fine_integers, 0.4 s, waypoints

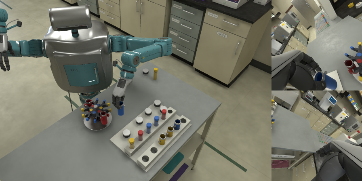R 299 -314 322, 0 0 -100, 100 -1 0, 96, tips 15 -12 123, 21 106 124, 4 106 125. L 543 218 207, 0 1 -100, -86 50 0, 24, tips 16 -27 124, 22 -66 125, 4 -67 125. Base. Camera 1280 200 1016, -71 9 -70, 12 99 1
29949,-31370,32172,22300,22086,-11,9600,1501,-1206,12306,2122,10567,12424,404,10635,12532,54250,21770,20687,-15599,27169,89,2397,1560,-2729,12389,2188,-6598,12529,375,-6655,12489,0,0,0

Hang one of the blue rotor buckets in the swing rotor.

29942,-31364,32179,22298,22083,-9,9600,1500,-1198,12309,2123,10560,12426,403,10630,12534,41627,11348,19171,-10354,29698,10,884,1665,-4222,11989,2098,-5451,12174,401,-6239,12361,-5,-8,2
